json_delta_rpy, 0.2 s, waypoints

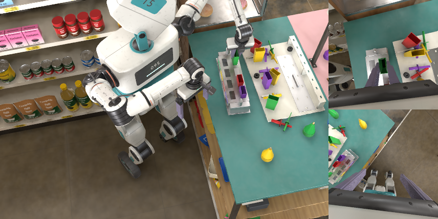R 373 14 367, 0 0 -100, 0 -100 0, 128. L 185 488 124, -21 14 -97, 56 83 0, 24. Base. Camera 964 -540 1728, -42 29 -86, 64 76 -6

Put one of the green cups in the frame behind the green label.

{"left": {"position": {"x": 0.4, "y": -0.5, "z": -22.5}, "rotation": {"roll": 0.0, "pitch": -0.1, "yaw": 0.0}, "grip": 0.16}}
